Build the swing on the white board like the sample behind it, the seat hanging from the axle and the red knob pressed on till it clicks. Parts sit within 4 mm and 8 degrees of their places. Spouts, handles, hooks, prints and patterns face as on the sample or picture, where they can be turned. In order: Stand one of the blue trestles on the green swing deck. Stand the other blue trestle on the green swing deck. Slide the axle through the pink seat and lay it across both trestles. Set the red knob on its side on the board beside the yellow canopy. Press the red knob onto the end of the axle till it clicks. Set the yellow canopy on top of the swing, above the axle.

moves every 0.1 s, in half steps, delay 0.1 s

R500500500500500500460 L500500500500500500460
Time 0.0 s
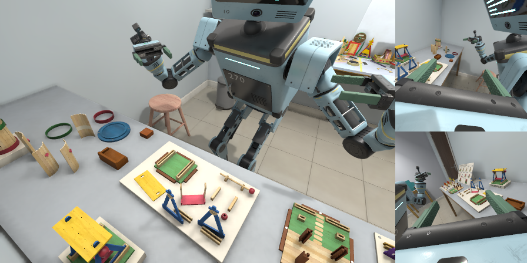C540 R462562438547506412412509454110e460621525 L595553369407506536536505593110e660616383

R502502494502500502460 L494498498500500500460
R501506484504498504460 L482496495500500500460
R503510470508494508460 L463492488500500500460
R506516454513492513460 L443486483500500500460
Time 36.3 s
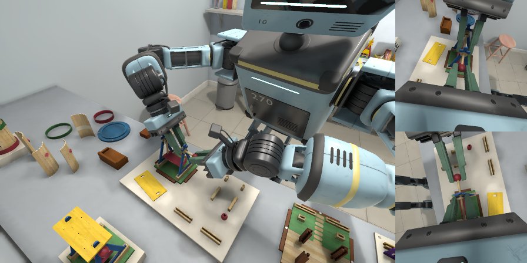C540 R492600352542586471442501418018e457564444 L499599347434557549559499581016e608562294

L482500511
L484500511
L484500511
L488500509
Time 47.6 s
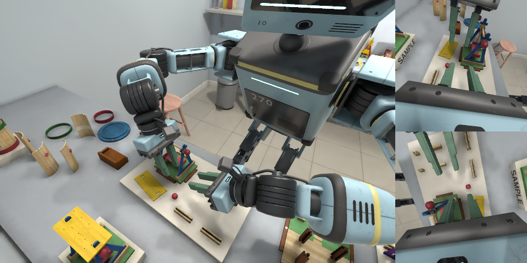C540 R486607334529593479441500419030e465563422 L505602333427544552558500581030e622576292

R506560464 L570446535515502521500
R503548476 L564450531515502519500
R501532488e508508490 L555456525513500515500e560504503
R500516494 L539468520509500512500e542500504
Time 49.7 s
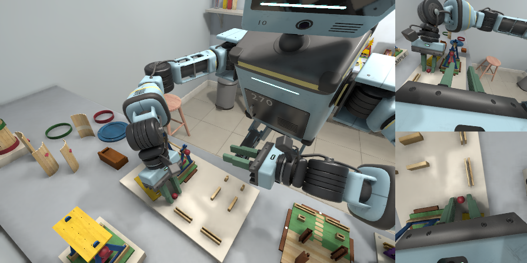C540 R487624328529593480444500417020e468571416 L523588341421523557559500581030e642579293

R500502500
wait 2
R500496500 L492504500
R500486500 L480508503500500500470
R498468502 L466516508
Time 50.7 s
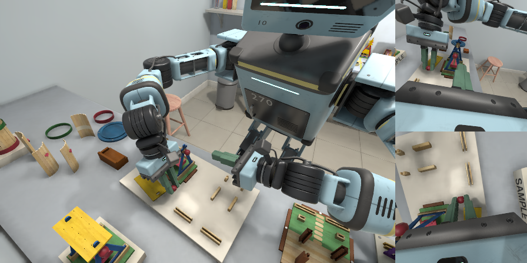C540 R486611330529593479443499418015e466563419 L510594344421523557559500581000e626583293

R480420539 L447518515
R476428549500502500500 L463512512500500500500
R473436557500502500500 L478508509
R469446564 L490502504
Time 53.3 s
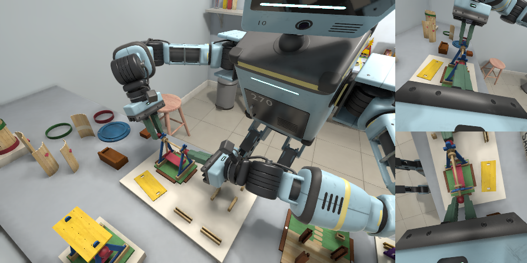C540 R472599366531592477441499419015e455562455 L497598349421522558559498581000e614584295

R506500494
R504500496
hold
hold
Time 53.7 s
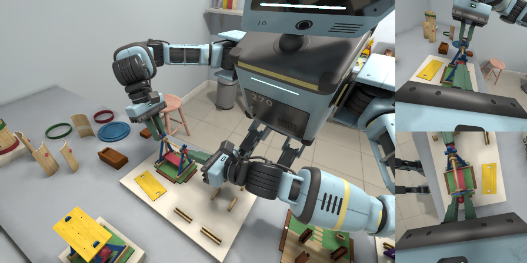C540 R474599365531592477442499419015e455562454 L497598349421522558559499581000e614585295

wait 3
R502500498
R504500498 L498500502
R506500496 L496500504
R510500496 L494500506
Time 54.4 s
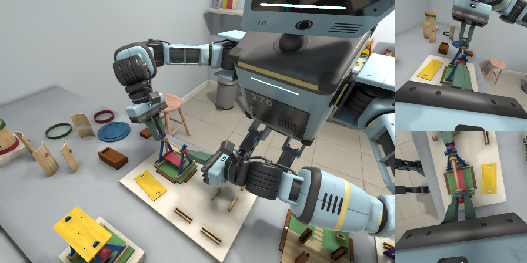C540 R474599365531592477441499419015e455562454 L497598349421523558559499581000e614584295

R510500494 L492500508
R510500494
hold
R512498493
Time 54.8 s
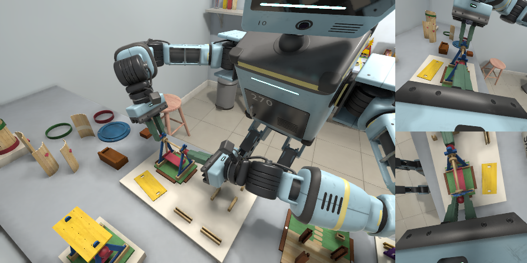C540 R474599365530593478441500419015e455562454 L497598349421523557559499581000e614584295

hold
hold
R510500494 L492500510
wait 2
R510500496 L494500508
R508500496 L496500506
R506500496 L498500504
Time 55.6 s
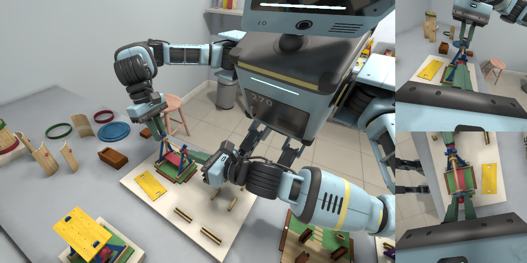C540 R474599365530593477441499419015e455562454 L497598348421523557559499581000e614584295

R504500498 L502500502
L502500500
L502502498
hold
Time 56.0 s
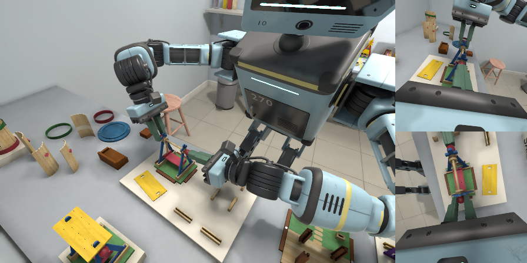C540 R475599365531592477442499419015e455562454 L498598348422522558559499581000e615585295

hold
hold
hold
R500500500500500500515
hold
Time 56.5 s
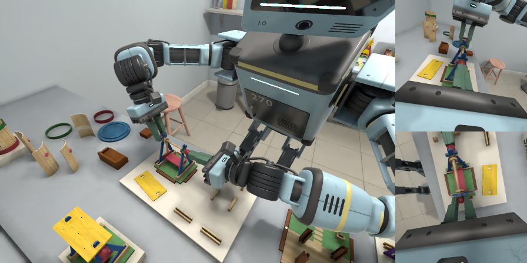C540 R475599365531592477442499419023e455562454 L498598348421522558559499581000e615585295

hold
hold
R498498502 L502498498
R494496504 L506498496
R490490506 L514492491
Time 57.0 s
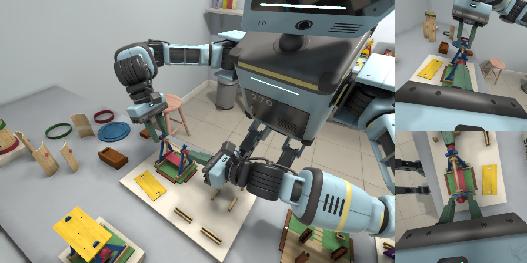C540 R474599365531592477442499419030e455562454 L498598348421523558559499581000e616585295

R484482511 L521486485
R480468509498502498500 L525478481500500500540
R476456501498504498500 L529474479500500500540
R477454483498506498535 L525474481500500500540
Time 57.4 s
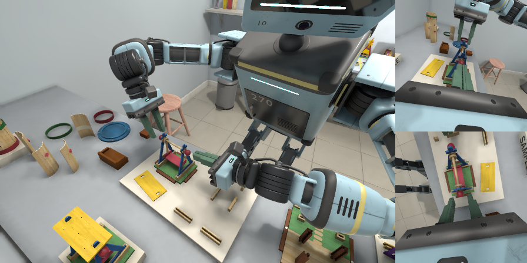C540 R471595367532592476441499419030e455561456 L502595345421523558559499581008e620584294

R482460461498506496500 L519478485500500500528
R489480442496506496500e506488452 L512486493
R495504428496508496500e509492443
R498530426496508496500
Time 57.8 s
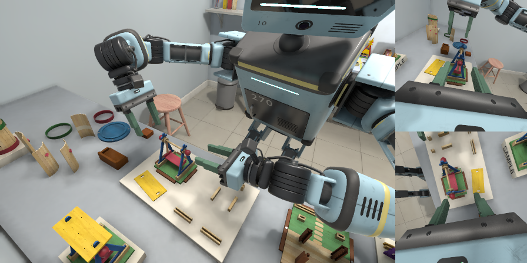C540 R467587359533590473438499422065e456557449 L507590342421523558559499581050e625582293

R501550430496508496500 L498500498
R503568440496508494500
R504574450494508494500
R502576462494508496500
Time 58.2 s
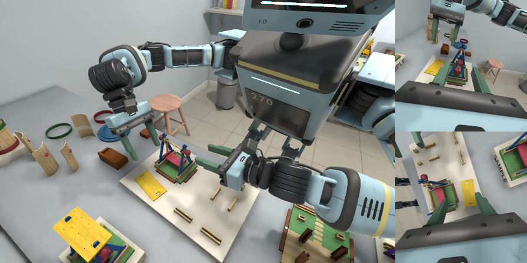C540 R468599342535588468433500426065e459564436 L506590342421523558559499581050e625581293

R503570474496506498500
R501556484498506498500
R502538492498504498500
R500522496
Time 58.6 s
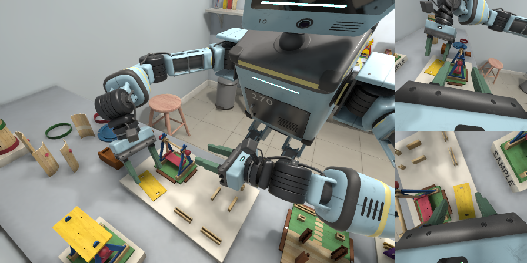C540 R468613337535586464429500430065e460570434 L506590342421523558559499581050e625581293

R500508500
hold
hold
hold
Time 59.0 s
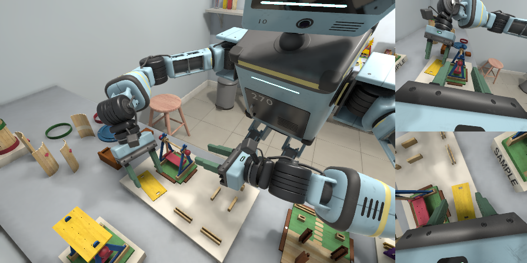C540 R469615337536586463429499430065e460571434 L506590342421523558559499581050e625581293

hold
R500506500
R500514500
R498524500
R498530500
R498530500
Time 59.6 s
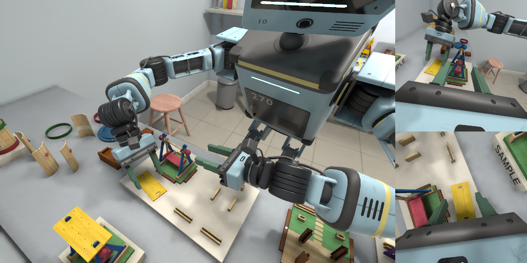C540 R468619337536586463429499430065e460573434 L506590342421523558559499581050e625581293

R500524500
R500514500
R500506500
R500502500
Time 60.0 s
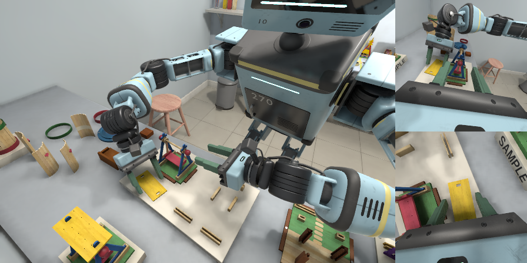C540 R468623337536586464429500430065e460575434 L506590342421523558559499581050e625581293

hold
R500500500500500500474
hold
hold
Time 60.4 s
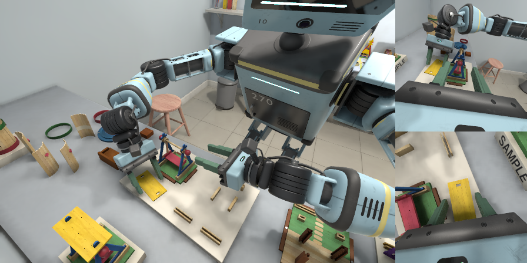C540 R468623337536586463429500430050e460575434 L506590342421523558559499581050e625581293

hold
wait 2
R500496500
R500488500
R502474502
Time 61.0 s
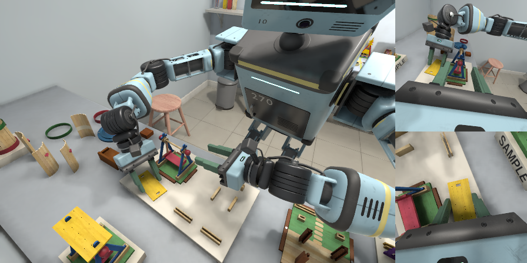C540 R468623337536586463429499430049e460575434 L506590342421523558559499581050e625581293

R504460504500498500500
R508444508500496500500
R515432513500494500500
R521426521500494500500
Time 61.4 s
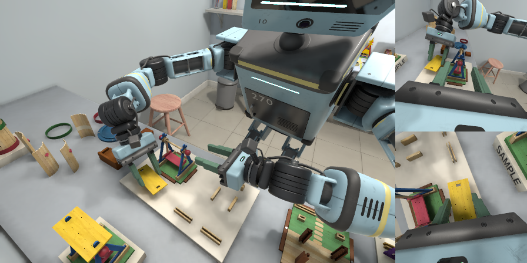C540 R469614338536586464430499429049e460571435 L506590342421523558559499581050e625581293

R527426527500492500500
R531428531500492500500
R536430534500492500500
R540440540502492498500
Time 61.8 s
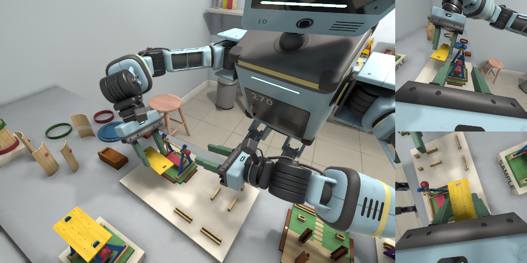C540 R475598344537586465434499425049e458564439 L506590342421523558559499581050e625581293

R542454542502492498500
R538470536500492500500
R531486531500494500500
R523500521500494500500
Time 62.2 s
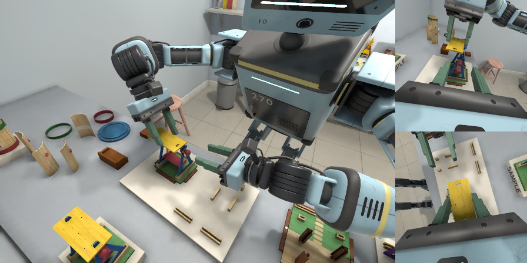C540 R483587352539586468438499421049e457561445 L506590342421523558559499581050e625581293

R513508513
R506506506
hold
hold
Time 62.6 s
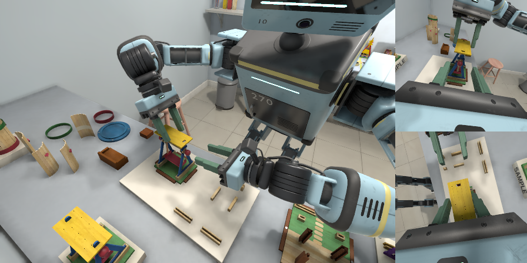C540 R487588356540586469440499420049e456561447 L506590342421523558559499581050e625581293

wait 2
R500504500502500502500
R498506500504500504500
R498508500506498506500
R498510500506498506500
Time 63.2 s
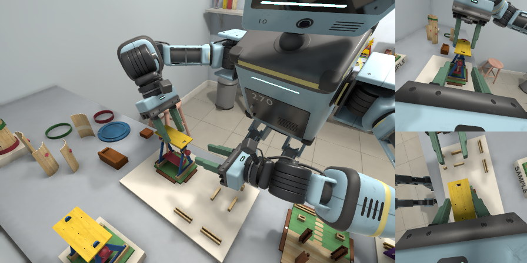C540 R487589356539587471440499420049e456561446 L506590342421523558559499581050e625581293

R500510500504500504500
R500508500
R502506498
R502506498498500498500
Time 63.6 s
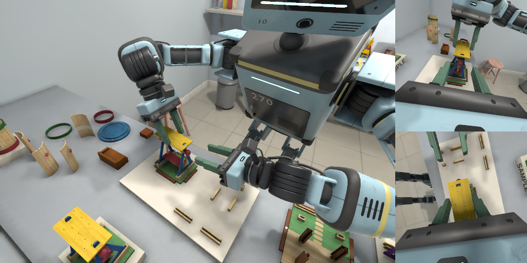C540 R487591356537589473441500419049e457561445 L506590342421523558559499581050e625581293

R502506498496500494500
R500506500494500492500
R498508502496500494500
R500510500498500496500
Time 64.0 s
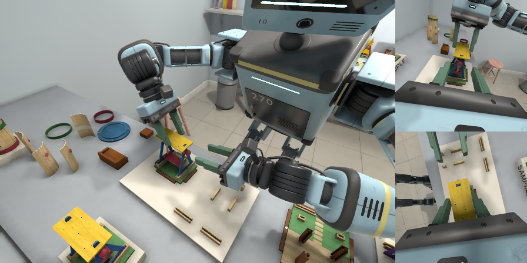C540 R487592356541586470441500419049e456563447 L506590342421523558559499581050e625581293

R500512500
R500514500
hold
hold
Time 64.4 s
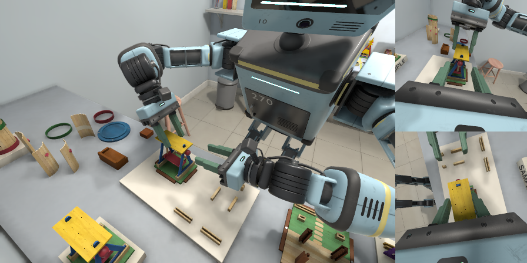C540 R487593356541586469441500419049e456564447 L506590342421523558559499581050e625581293

R500504500
R500502500
L500500500
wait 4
R500502500500500500518
hold
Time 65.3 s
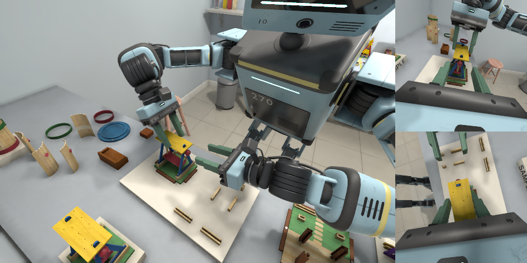C540 R487593356542586469441500419052e456564447 L507590342421523558559499581050e625581293

hold
hold
R500496500
R498492502
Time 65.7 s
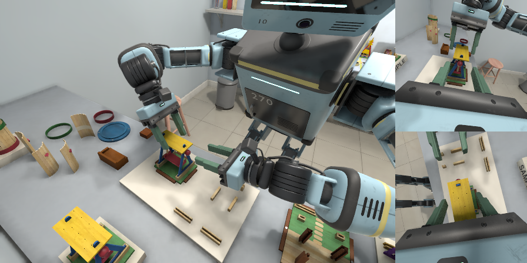C540 R487594356542586470441500419067e456564448 L506590342421523558559499581050e625581293

R494486504
R488480507
R484468511
R483454513
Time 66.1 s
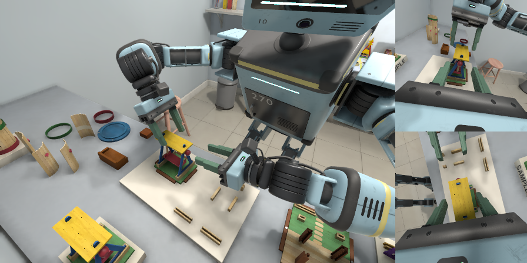C540 R485590357541586469441500419067e456563448 L506590342421523558559499581050e625581293

R483446513
R483444513
R486452511
R490466506
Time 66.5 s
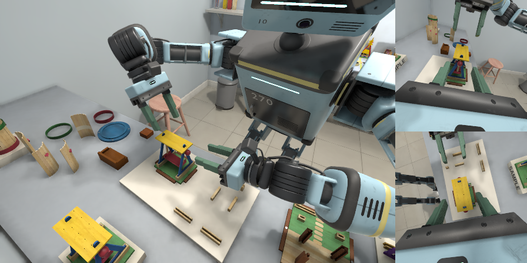C540 R481577360542586469441500419067e456558449 L506590342421523558559499581050e625581293

R496480502
hold
R500500500
hold
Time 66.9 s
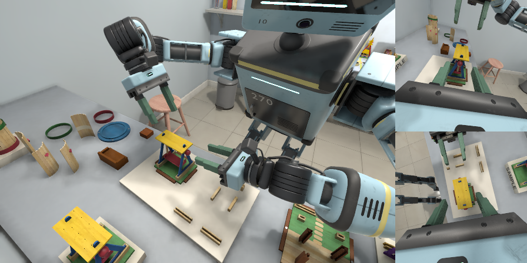C540 R480574360542586469441500419067e456556449 L506590342421523558559499581050e625581293

hold
hold
hold
hold
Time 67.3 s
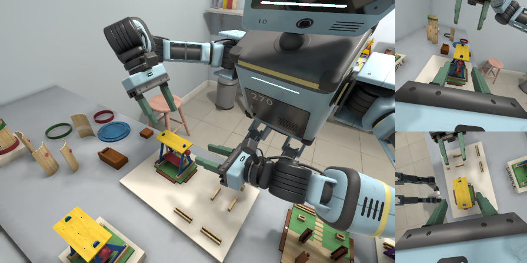C540 R480575360542586469441500419067e456556449 L506590342421523558559499581050e625581293

hold
hold
hold
hold
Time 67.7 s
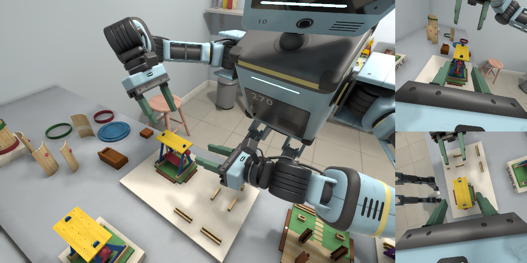C540 R480575360542586469441500419067e456556449 L506590342421523558559499581050e625581293

done
